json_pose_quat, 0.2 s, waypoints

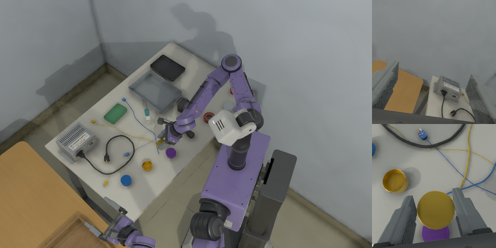R 443 -124 96, 53 24 -81, 41 -91 0, 51. L 432 373 379, 97 -25 -7, -23 -94 25, 94. Base. Camera -55 712 1669, 23 -52 -83, -92 -39 -1
{"right": {"position": [0.443, -0.124, 0.096], "rotation": [0.063, -0.931, -0.201, -0.299], "gripper": 0.051}, "left": {"position": [0.432, 0.373, 0.379], "rotation": [0.171, 0.731, -0.001, 0.660], "gripper": 0.094}, "base": [0.000, 0.000, 0.000]}

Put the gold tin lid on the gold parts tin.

{"right": {"position": [0.428, -0.089, 0.078], "rotation": [0.077, -0.922, -0.237, -0.296], "gripper": 0.041}}
